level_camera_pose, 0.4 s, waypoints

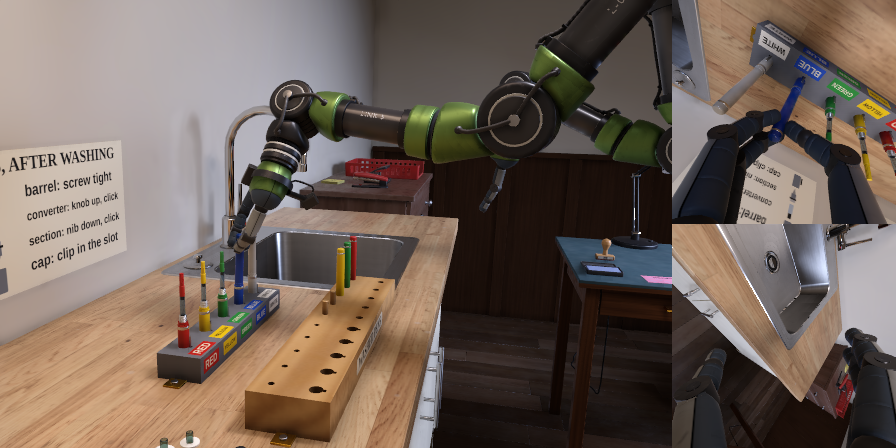R 304 164 1341, -56 70 44, -54 -72 44, 126, tips 0 -75 146, 12 74 147, -12 74 147. L -152 224 929, -44 87 20, 10 27 -96, 0, tips 0 8 143, 12 -12 147, -12 -6 146. Base. Camera 365, 0 20 98, 100 -2 0
R576541585444570544446428544126t500500500i500500500m500500500 L462556482456587520510527404000t500500500i500500500m500500500 B500500500

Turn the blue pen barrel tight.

L460556482494587549422527443000t500488495i500517493m500506497
